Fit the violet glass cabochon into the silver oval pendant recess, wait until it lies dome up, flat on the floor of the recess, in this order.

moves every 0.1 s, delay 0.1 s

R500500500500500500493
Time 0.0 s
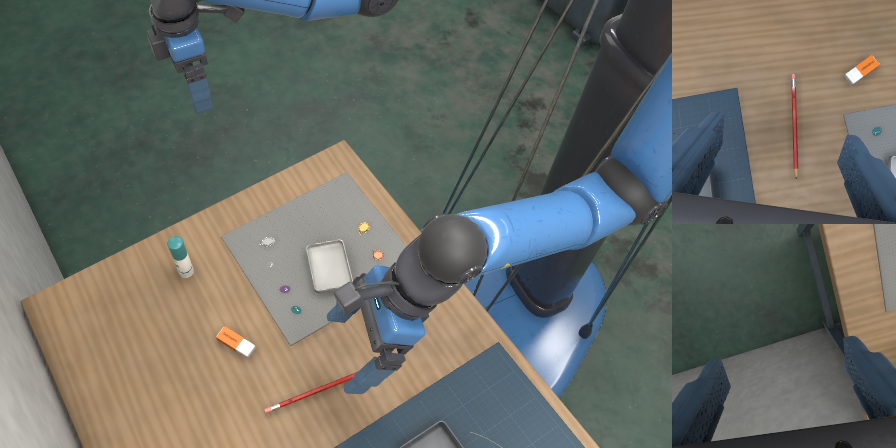C558 R439709450500600500541500409094e511676472 L500714336450584482478507597094e596690384

R504500495500496501500
R510501488500490503486
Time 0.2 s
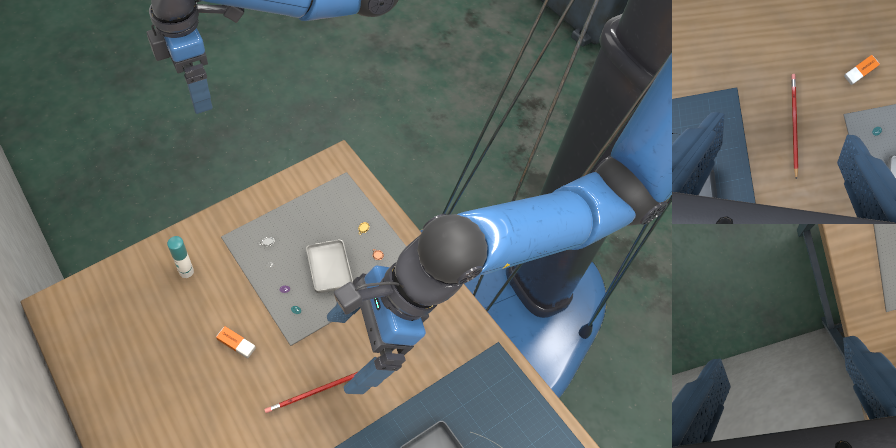C558 R439709449500600500542500409094e511676472 L500715336450585482478507597094e596690384

R518503477500481505500
R526505466500471508492
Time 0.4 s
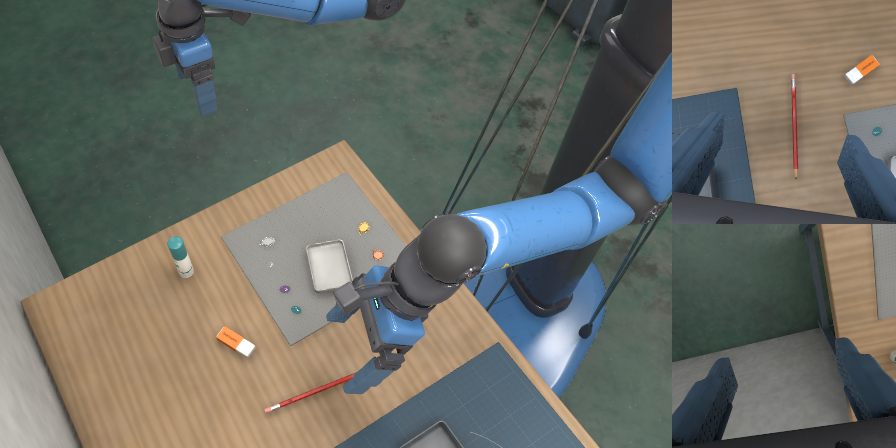C558 R441710446497600500551501414080e513677471 L500715336450585482478507597094e596690384

R530507461501466510500 L501499500
R530508461503465510493
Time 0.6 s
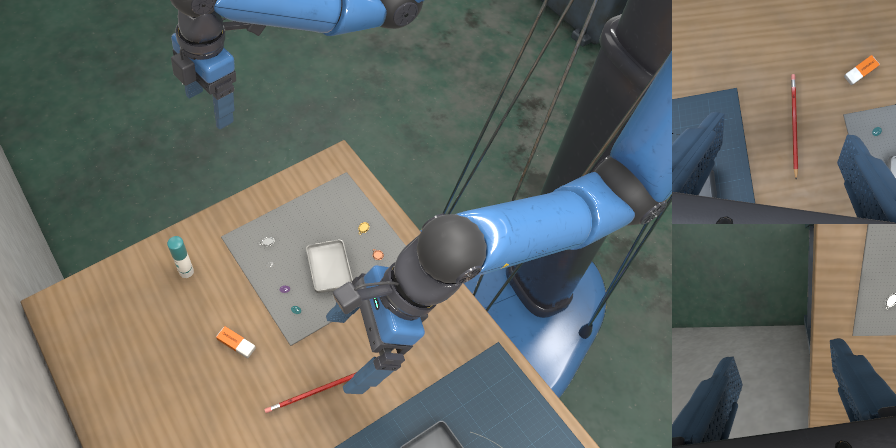C558 R448711437490599499571506429073e520680470 L500714336450585482478507597094e595690384

R527508463504465510500
R525509465505465511493
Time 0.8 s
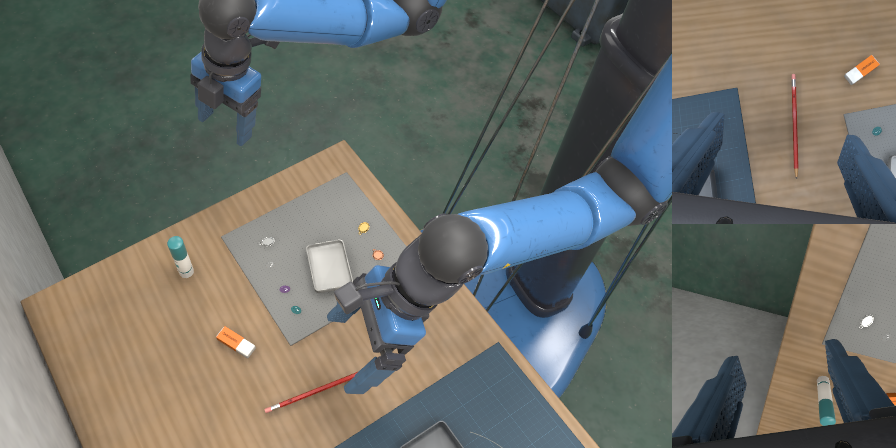C558 R454713428483598498586514451066e527683469 L500714336449584482478507597094e596690384

R523510467506465511500
R521510468508466511493
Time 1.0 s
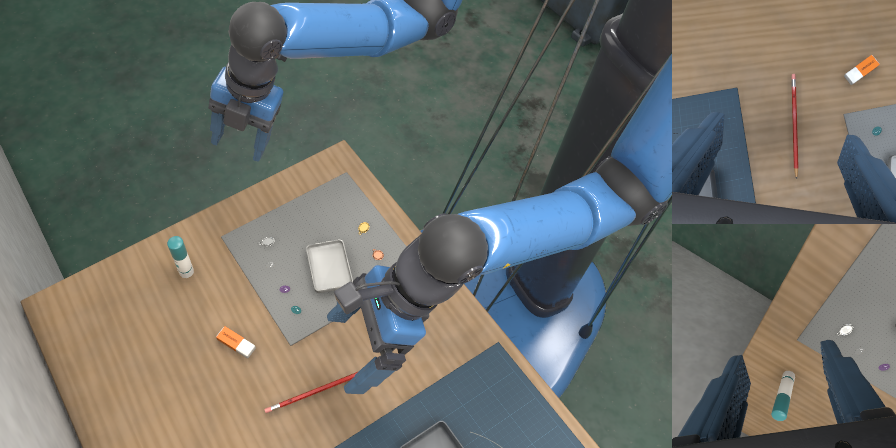C558 R460715421475597496594524477059e533685468 L500714336450584482478507597094e596690384

R520510469509466511500
R519511471510466511500
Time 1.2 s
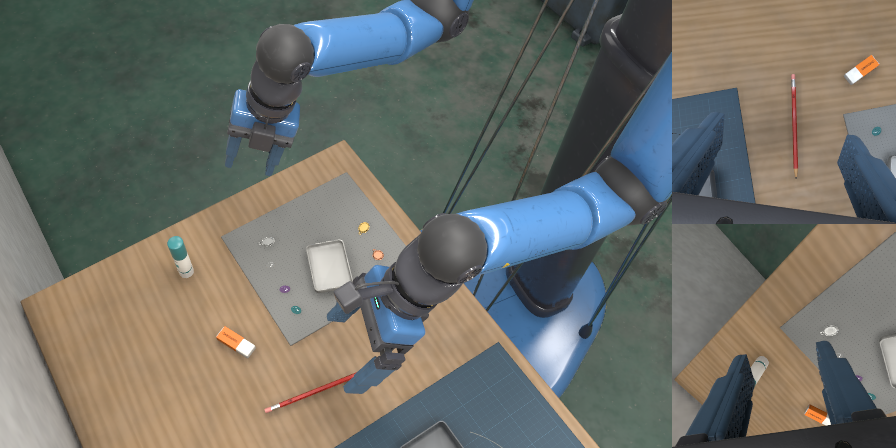C558 R464717414468595495594533504052e538686468 L500714336450585482478507597094e596690384

R517513473512467512500
R516513474513468512500
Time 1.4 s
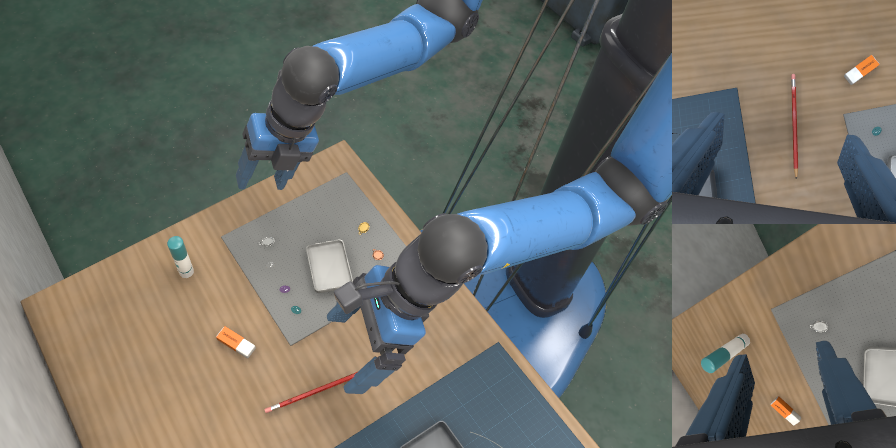C558 R468720407461592494587539532052e541687469 L500714336450584482478507597094e596690384

R515513475514469512500
R513514477515469512500
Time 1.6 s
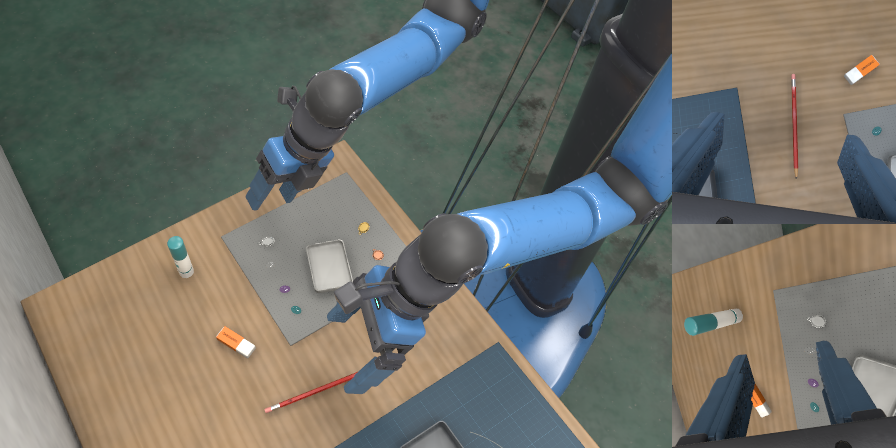C558 R472723401454589493572542556052e544687469 L500714336450584482478507597094e596690384

R512515479516469512500
R511516480517470513500
